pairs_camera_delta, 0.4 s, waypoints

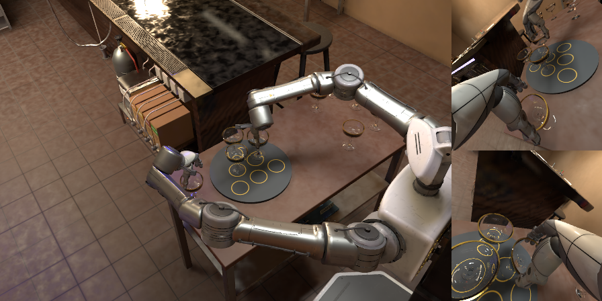R 124 -54 1717, 5 68 73, 2 -73 68, 80, tips 11 4 134, 25 99 136, 7 102 135, -11 99 131. L -126 96 1591, 5 68 73, -35 70 -62, 104, tips 9 9 133, 25 -111 135, 6 -111 135, -11 -112 131. Base. Camera 1368, -5 -68 -73

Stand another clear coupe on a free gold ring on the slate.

R: position x=-5 y=+7 z=+8 grip=-15 thumb thumb_x=+0 thumb_y=+16 thumb_z=+0 index index_x=-1 index_y=-8 index_z=+1 middle middle_x=+0 middle_y=-6 middle_z=+0 ring ring_x=+0 ring_y=-3 ring_z=+0 | L: position x=+0 y=+9 z=+10 grip=-1 thumb thumb_x=+0 thumb_y=+0 thumb_z=+1 index index_x=+0 index_y=+0 index_z=+0 middle middle_x=+0 middle_y=+0 middle_z=+0 ring ring_x=+0 ring_y=-1 ring_z=+0 | base forward=+0 left=+0 turn_left=+0.0
